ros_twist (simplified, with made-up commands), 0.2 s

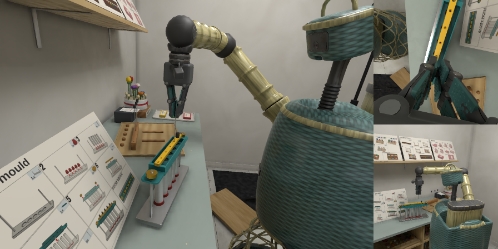R 505 159 289, 0 -1 -100, 100 7 0, 8. Base. Camera 282 745 474, 28 -89 -35, -94 -33 8

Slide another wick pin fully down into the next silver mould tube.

twist: {linear: {x: -0.001, y: 0.000, z: -0.192}, angular: {x: 0.00, y: 0.00, z: 0.00}}
gripper: {position: 0.000}
cmd_vel: {linear: {x: 0.000, y: 0.000}, angular: {z: 0.00}}
